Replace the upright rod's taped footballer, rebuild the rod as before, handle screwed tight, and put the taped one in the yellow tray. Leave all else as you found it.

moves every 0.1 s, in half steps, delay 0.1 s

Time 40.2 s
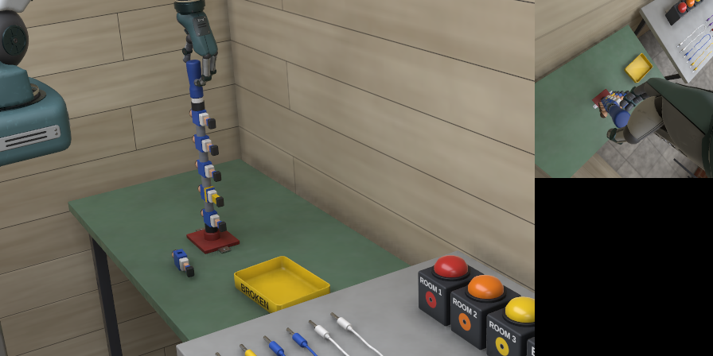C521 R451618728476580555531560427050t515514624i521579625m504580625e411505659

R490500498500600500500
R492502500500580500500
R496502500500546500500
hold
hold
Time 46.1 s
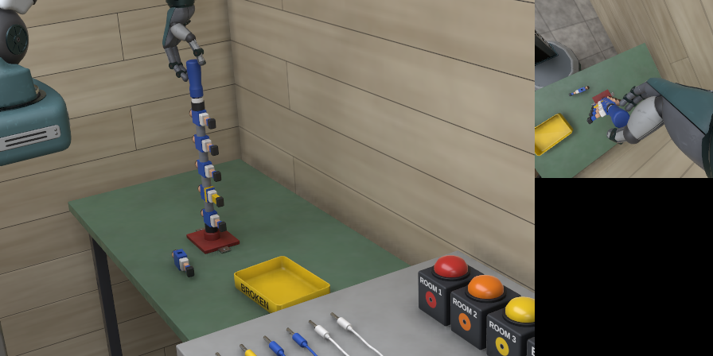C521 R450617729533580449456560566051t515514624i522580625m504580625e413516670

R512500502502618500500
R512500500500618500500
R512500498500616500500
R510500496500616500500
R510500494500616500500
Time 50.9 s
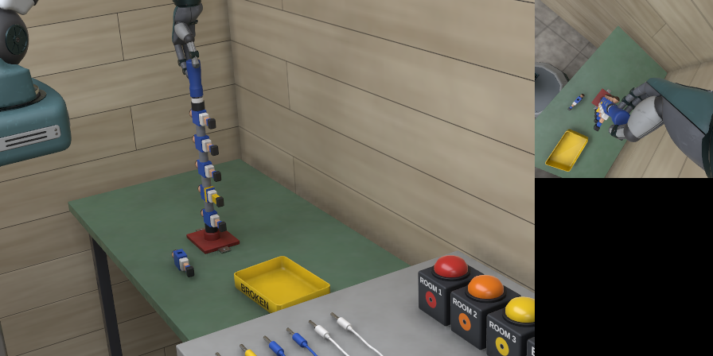C521 R450617729534580451456560567035t516521624i521571625m504571625e411514669

R494500488498384500500
R496500486498384500500
R498498486498384500500
R502498486498382500500
R504498488498386500500
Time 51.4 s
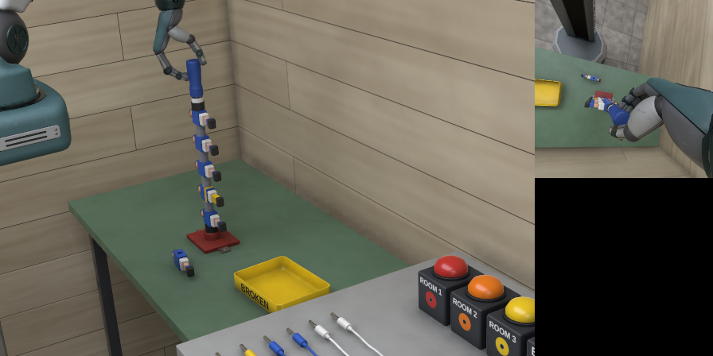C521 R450617728560580509421561489035t516521624i521571625m504571625e407507664

R506498490498402500500
R506500492500422500500
R504500496500456500500
R502498498500486500500
hold
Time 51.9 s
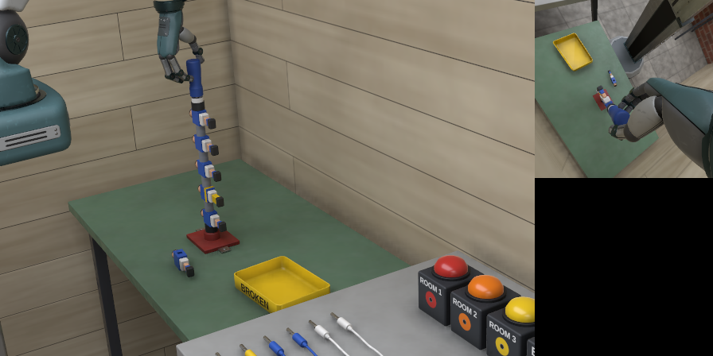C521 R450617728540580544446560440035t516521624i521571625m504571625e408505662

hold
R500500498502494500500t500508499i500495499m500497499
R500500498502496500500t500499500i500499500m500499500
R498498500502526500500t500498500i500502500m500502500
R496498504502560500500t500496500i500504500m500505500
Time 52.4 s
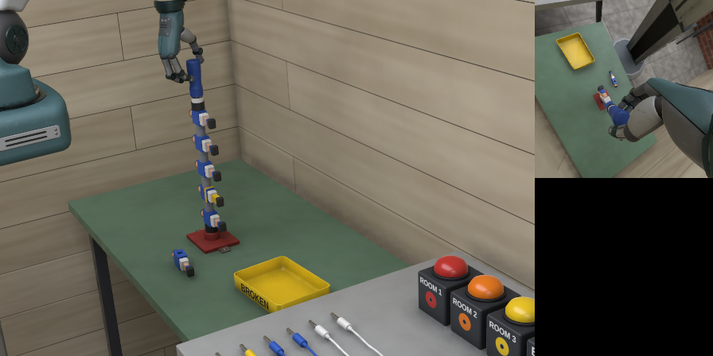C521 R450617728541580544446560441037t516519624i522571625m504571625e408505662

R494500508500590500500t500495500i500507500m500508500
R494500510500608500500t500495500i500507500
R496500512500614500500t500497500i500504500
R500500512500616500500t500499500
R502500512500616500500
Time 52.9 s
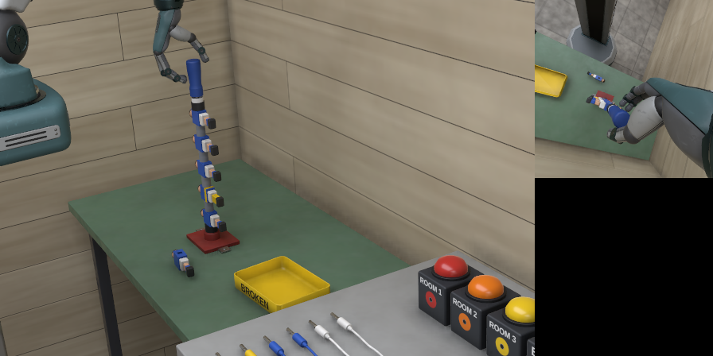C521 R450617728560580500420560499050t515514624i522579625m504579625e408509666

R506500510502616500500
R508500508502618500500
R508500506500618500500
R510500506500616500500
R512500504500616500500
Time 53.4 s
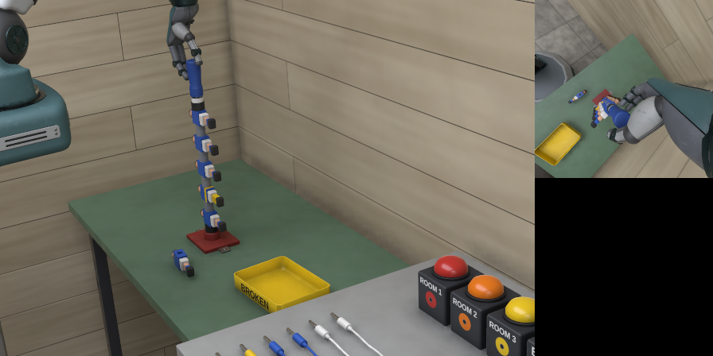C521 R450617729521580443472560575050t515514624i522579625m504579625e413516670

R512500500500616500500
R512500498500616500500
R510500496500616500500
R510500494502616498500
R508500490502616498500
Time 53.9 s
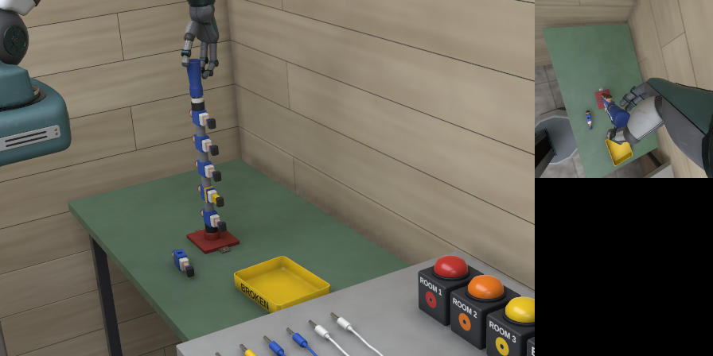C521 R451617729464579451547561564050t515514624i522579625m504579625e417516668

R506498488500616500500
R504500488500618500500
R500500490500618500500
R498498490500616500500
R496500488500616500500
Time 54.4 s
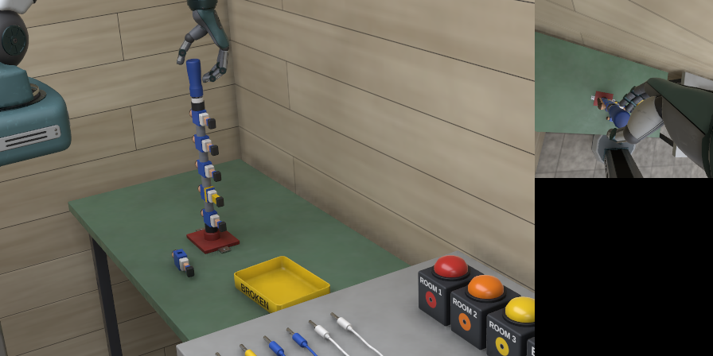C521 R451617728442580517577560477050t515514624i522579625m504579625e415509661

R494500490500616500500
R492500492500616500500
R490500494500616500500
R490500496500614500500
R490500498498600502500
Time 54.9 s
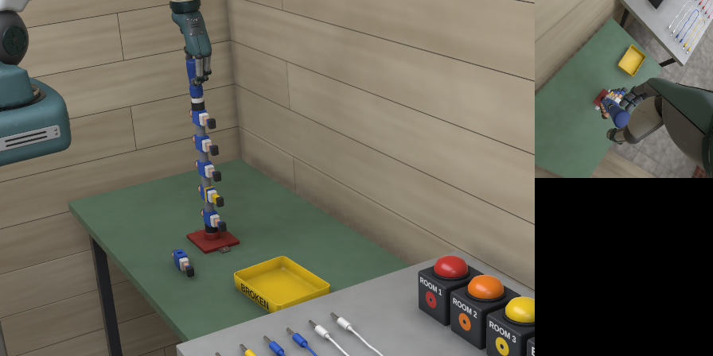C521 R451617728489580560515561422050t515514624i522579625m504579625e410504659

R492500500498578500500
R496500500500546500500
hold
hold
hold
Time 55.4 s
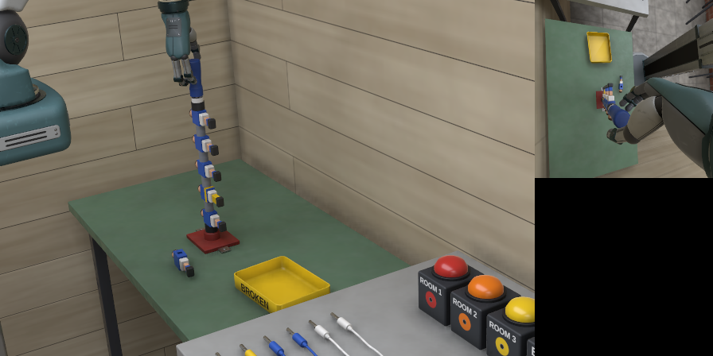C521 R451617728518580558476560424050t515514624i522579625m504579625e409504660

R500500500500504500500t500507500i499494500m500494500
Rt500513500i499488500m500488500
R502500500500476500500i500488500m500488500
R506500500500440500500t500503500i500491500m500488500
R510500502500410500500t499502499i500498499m501499499
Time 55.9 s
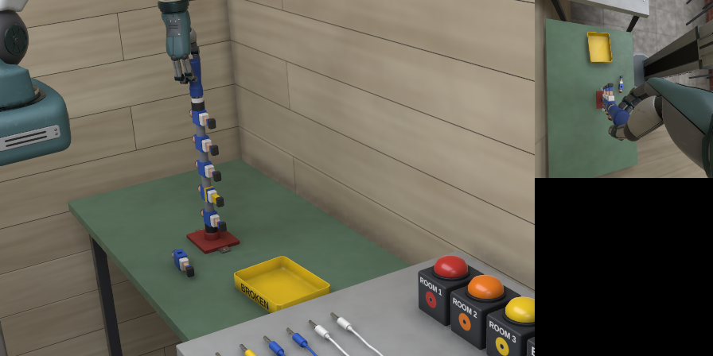C521 R451617728511580559486560421036t516520625i521572626m504571626e409504659

R512500506500390500500t499510498i500495498m501498498
R512500508502384500500t499517496i500492497m501497497
R510500508502384500500i499489498m500495498
R508500510502384500500t500515497
R506500512502384500500m500494498
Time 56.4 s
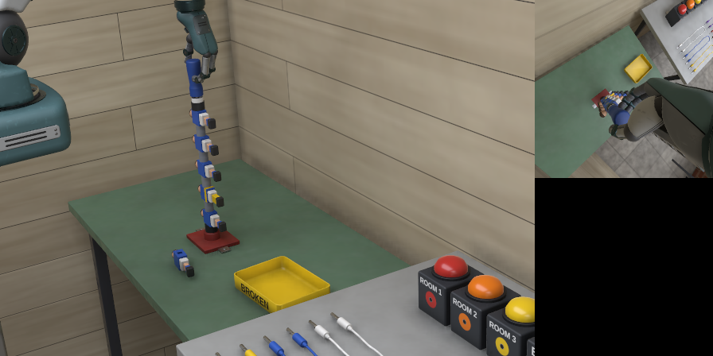C521 R451617728454580539560560447035t516522624i521572625m504572625e415508661

R502500512502384500500
R500500512502382500500
R496500512502382500500
R494500512500382500500
R492500510500384500500
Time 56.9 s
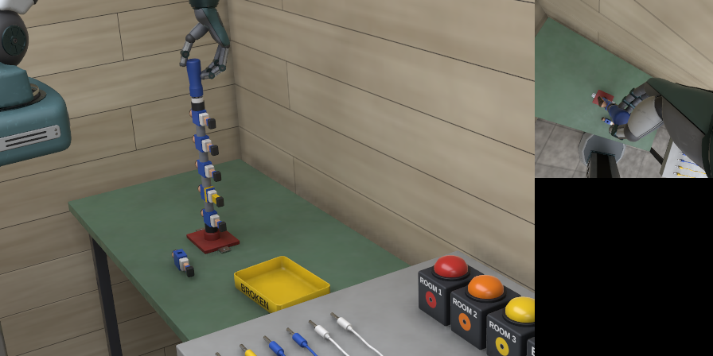C521 R451617729445580477574560531035t515522624i521572625m503571625e417514666

R490500508500384500500
R488500506500384500500
R488500502498384500500
R488500500498384500500
R486500498498382500500
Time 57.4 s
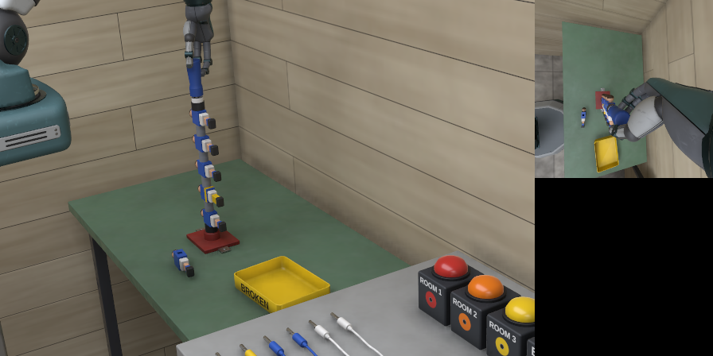C521 R451617729496580441506560580035t515521624i521571625m503571625e414516669

R488500494498382500500
R490500492498384500500
R492500490498384500500
R494500488498384500500
R496500488498384500500
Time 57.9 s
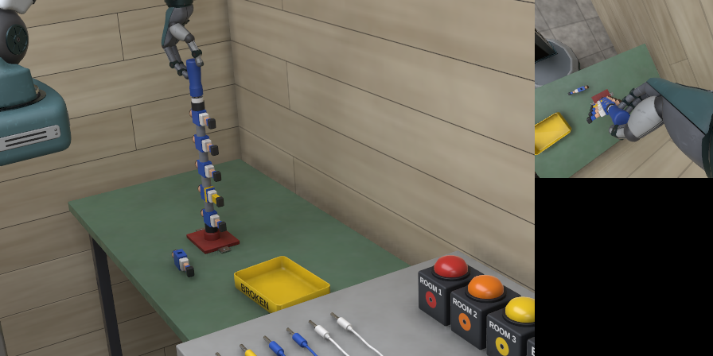C521 R450617729549580465436560548035t515521624i521571625m503571625e410512668

R500500488498384500500
R502498488498384500500
R506500488498386500500
R506500490500400500500
R506500494500422500500
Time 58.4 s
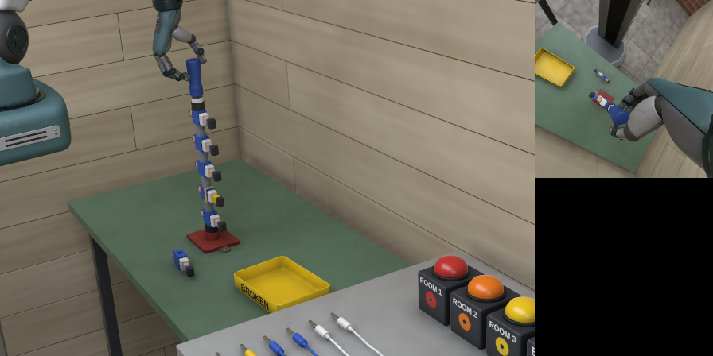C521 R450617728551580532432560458035t516521624i521571625m503571625e407506662

R504500496500456500500
R502500500500486500500
hold
hold
R500500500502494500500t500508499i500495499m501498500
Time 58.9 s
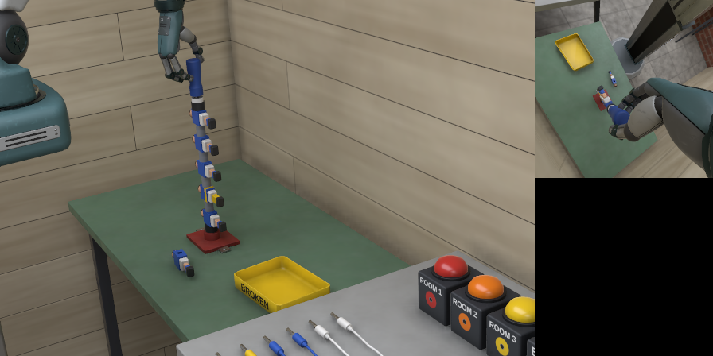C521 R450617728540580544446559440035t516521624i521571625m503570625e408505662

R500500500502496500500t501500500i500499500m500499500
R498500502502526500500t500498500i500502500m500502500
R496500504502560498500t500496500i500504500m500505500
R496500508502588500500t500494500i500508500m500508500
R496500510500608500500t500494500i500508500
